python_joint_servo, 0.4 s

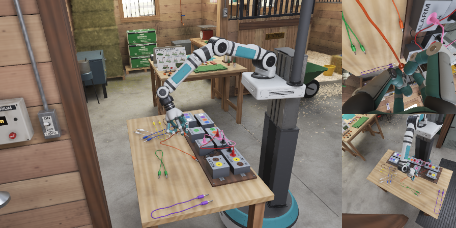R joints -19 64 64 -150 -70 48, 608 316 183, -38 36 -85, -62 59 52, 26, tips 0 28 99, 26 -8 108, 16 14 149, -9 9 145, -26 -8 108. Torso joints 882. Base. Camera 668 1577 891, 0 -91 -42, -100 3 -5
arm.servo_j([-0.336, 1.116, 1.112, -2.626, -1.227, 0.842])
arm.gripper.move(0.026)
arm.move_thumb(0.000, 0.028, 0.099)
arm.move_index(0.026, -0.008, 0.108)
arm.move_middle(0.016, 0.014, 0.149)
arm.move_ring(-0.009, 0.009, 0.145)
arm.move_little(-0.026, -0.008, 0.108)
torso.move(0.882)
base.move(0.000, 0.000, 0.000)

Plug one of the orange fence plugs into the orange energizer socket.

arm.servo_j([-0.318, 1.073, 1.189, -2.566, -1.184, 0.827])
arm.gripper.move(0.011)
arm.move_middle(0.007, 0.011, 0.146)
arm.move_ring(0.001, 0.009, 0.141)
